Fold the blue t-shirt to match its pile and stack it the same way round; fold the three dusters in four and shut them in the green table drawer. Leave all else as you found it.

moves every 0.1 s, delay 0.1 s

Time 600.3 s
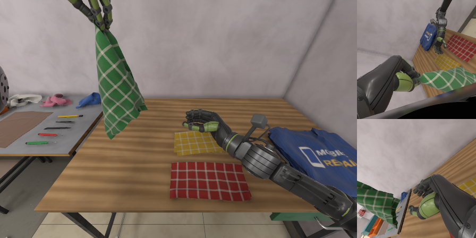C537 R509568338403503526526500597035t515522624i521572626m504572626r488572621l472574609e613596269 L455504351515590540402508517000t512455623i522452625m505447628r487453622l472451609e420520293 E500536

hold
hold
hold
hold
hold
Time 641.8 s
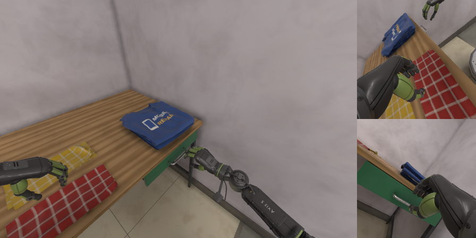C536 R514636350441564549450423541030t515524625i521569625m504570626r488569621l472572609e596623256 L406604302500600500433500426044t515482624i521424625m504423625r488423621l472421609e371554212 E500536

hold
R500500501500500501500t500504499i500499499m500498499r500499500l500498500
R499501502t501508498i500496499m500497499
R499503503501500501500t500502500i500499500m500499500
R499504504502500502500t500504499i500499500m500499500
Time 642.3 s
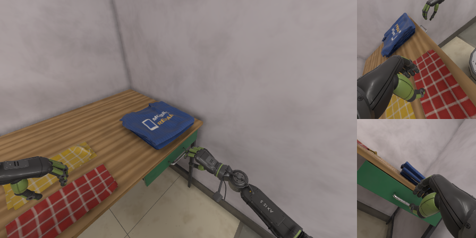C536 R513637351441564549451423541023t515529623i521567624m504567625r488569621l472570609e595623256 L406604302500600500433500426044t515482624i521424625m504423625r488423621l472421609e371554213 E500536

R499505503t500497501i500501501m500501500
R499503503501500502500t500497501
R499503503501500502500
R499504503502500502500
R498504504
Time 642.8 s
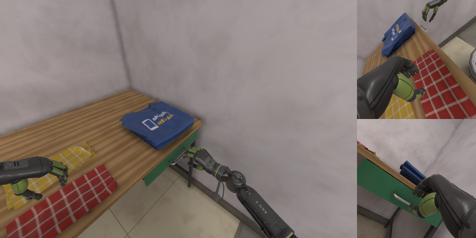C536 R512639353439560551454420539027t515526625i521568626m504568625r488569621l472570609e589627255 L406604302500600500433500426044t515482624i521424625m504423625r488423621l472421609e371554213 E500536

R498504504501500501500
R499504504502500502500
R499504503
R498504503501500502500
R498503503501500502500
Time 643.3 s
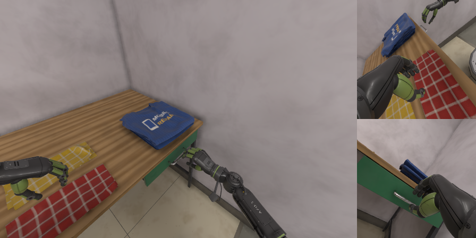C536 R511641355437557552456418537027t515526625i521568626m504568625r488569621l472570609e582630254 L406604302500600500433500426044t515482624i521424625m504423625r488423621l472421609e371554213 E500536

R498503503501500502500
R498503503501500501500
R498504504501500501500
R498503504501501501500
R498503503
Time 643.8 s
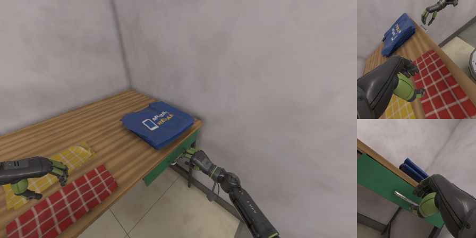C536 R509643356435555553458416535027t515526625i521568626m504568625r488569621l472570609e577631255 L406604302500600500433500426044t515482624i521424625m504423625r488423621l472421609e371554213 E500536

R498503503
R498503503
R497503503
R497503503
R497503503501500500500
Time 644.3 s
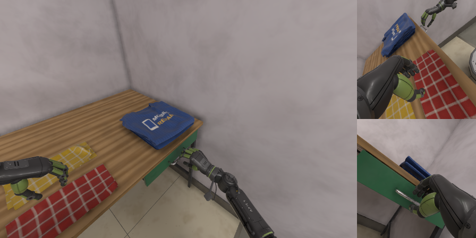C536 R507645358435554554459416535027t515526625i521568626m504568625r488569621l472570609e574631256 L406604302500600500433500426044t515482624i521424625m504423625r488423621l472421609e371554213 E500536

R498503503
R497502503500500501500
R497502504
R497502504
R497502503
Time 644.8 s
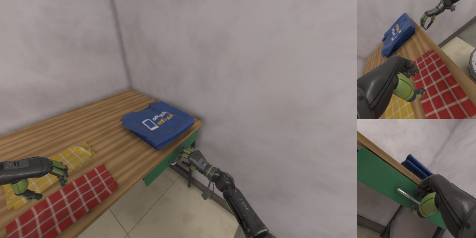C536 R505647360435553554459415534027t515526625i521568626m504568625r488569621l472570609e571631258 L406604302500600500433500426044t515482624i521424625m504423625r488423621l472421609e371554213 E500536

R497502503
R497502503
R498501503
hold
hold
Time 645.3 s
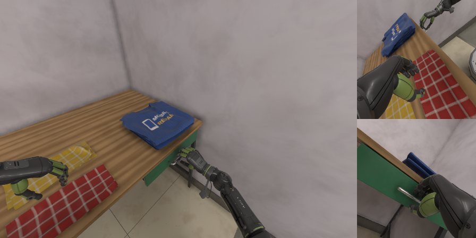C536 R503648361435553554459415534027t515526625i521568626m504568625r488569621l472570609e569631259 L406604302500600500433500426044t515482624i521424625m504423625r488423621l472421609e371554213 E500536

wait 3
R501498501
hold
R501499501501500501500
hold
R500499500500500500500
R500499500t500506500i500494500m500496500r500496500l501495500
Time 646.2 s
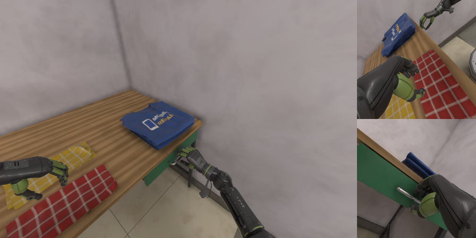C536 R504648362435553555460415534027t515526625i521568626m504568625r488569621l472570609e568631260 L406604302500600500433500426044t515482624i521424625m504423625r488423621l472421609e371554213 E500536

hold
Rt500506500i500494500m500496501r500496500l500495500
Rt500505500i500494500m500496501r500496500l500495500
Rt500505500i500494500m500495500r500496500l500496500
Rt500505500i500494500m500494500r500496500l500495500
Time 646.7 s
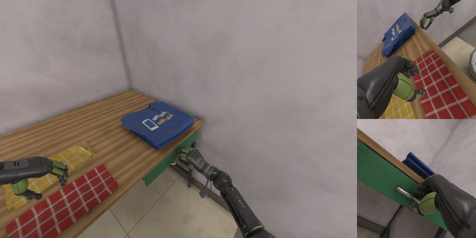C536 R503648362435553554459415534014t515533625i521560626m504563626r488564621l472564609e568631260 L406604302500600500433500426044t515482624i521424625m504423625r488423621l472421609e371554213 E500536

Rt500505499i500499499m500494499r500495500l500495500
Rt500503500m500494500r500495500l500495500
Rt500508498i500492498m500498499r500491500l500493500
Rt502523490i499483494m500494496r500497499
Rt505537480i498477490m501490494r501494498
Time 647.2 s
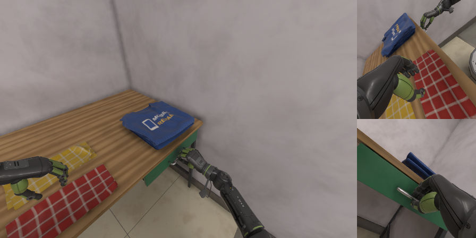C536 R503647362435553554459415534006t515536625i521558626m504558626r487557622l472556609e568631260 L406604302500600500433500426044t515482624i521424625m504423625r488423621l472421609e371554213 E500536

Rt506540476i498476488m501489494r501492497
Rt505539478r501493497
Rt505538478i497475488r501492497
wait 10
R502499498i497476488r500493497
R503499498
R504499497
R505499496
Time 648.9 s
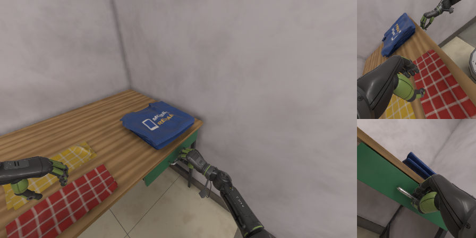C536 R503648362435553555459415534003t515539624i521556626m504557625r487558622l472552609e568631260 L406604302500600500433500426044t515482624i521424625m504423625r488423621l472421609e371554213 E500536

R507499495
R509499493
R511499491
R512499490
R513499489
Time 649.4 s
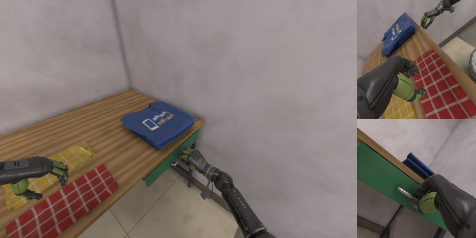C537 R505648360435553555459415534003t515539624i521557626m504558625r487558622l472552609e570631258 L407604302500600500433500426044t515482624i521424625m504423625r488423621l472421609e371554212 E500536

R514499488
R516499487
R517499486
R518499485
R519499484
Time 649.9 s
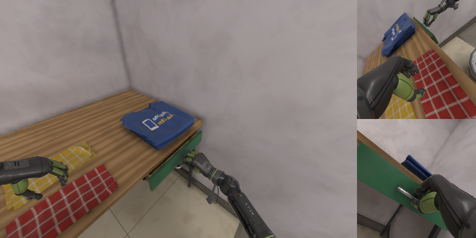C537 R511648356435553555459415533003t515539624i521557626m504558625r487558622l472552609e575632253 L407604302500600500433500426044t515482624i521424625m504423625r488423621l472421609e371554212 E500536

R519499484
R519499484
R518499484
R518499484
R519499484
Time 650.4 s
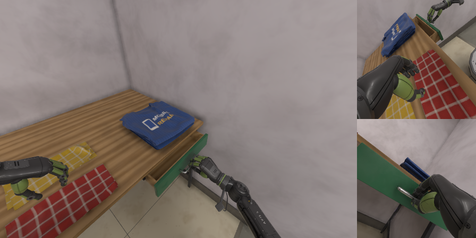C537 R518648349435553555459415534003t515539624i521557626m504558625r487558622l472552609e580632246 L406604302500600500433500426044t515482624i521424625m504423625r488423621l472421609e371554212 E500536

R519499484
R518499484
R518498484
R518498483
R518499483500499500500
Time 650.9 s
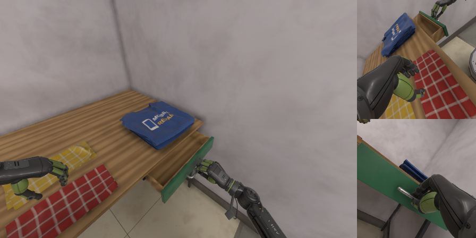C537 R526648343435553555459415534003t515539624i521557626m504558625r487558622l472552609e586631240 L406604302500600500433500426044t515482624i521424625m504423625r488423621l472421609e371554212 E500536

R518499483
R518498484
R517498484499500501500
R517498484
R515498485
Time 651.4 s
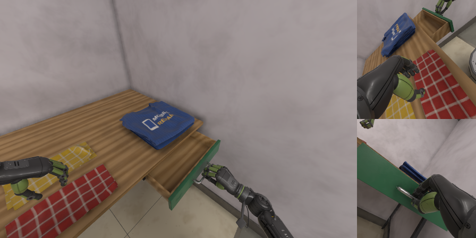C537 R534648337435553555459415534003t515539624i521557626m504558625r487558622l472552609e590630233 L406604302500600500433500426044t515482624i521424625m504423625r488423621l472421609e371554212 E500536

R514499487
R512499488
R510498490
R507498492
R505498494
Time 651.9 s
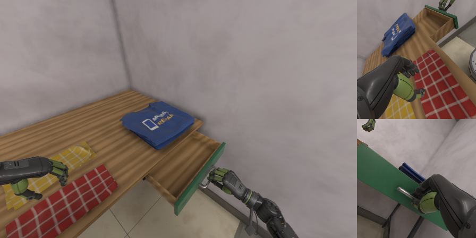C537 R539648333435553555459415534003t515539624i521557626m504558625r487558622l472552609e593628229 L406604302500600500433500426044t515482624i521424625m504423625r488423621l472421609e371554212 E500536

hold
hold
hold
R505499494
R507498492
R508498491
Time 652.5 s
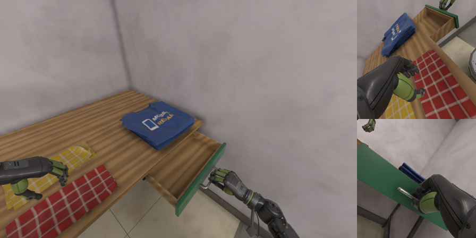C537 R540648332435553555459415534003t515539624i521557626m504558625r487558622l472552609e593628228 L406604302500600500433500426044t515482624i521424625m504423625r488423621l472421609e371554212 E500536

R508498492
R508498492
R508498492
R508498492
R508498492
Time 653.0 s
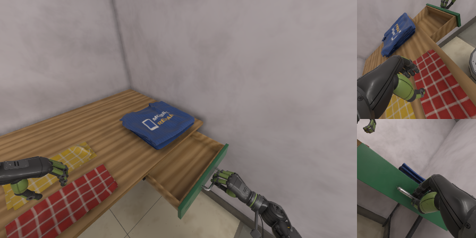C537 R542648330435553555459415534003t515539624i521557626m504558625r487558622l472552609e594628226 L406604302500600500433500426044t515482624i521424625m504423625r488423621l472421609e371554212 E500536

R508498492
R508498492
R508498492
R508498492
R508498492
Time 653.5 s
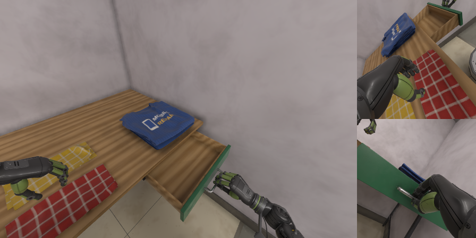C537 R545648328435553555459415534003t515539624i521557626m504558625r487558622l472552609e595627225 L406604302500600500433500426044t515482624i521424625m504423625r488423621l472421609e371554212 E500536

R508498492
R508498492
R508498492
R508498492
R508498492
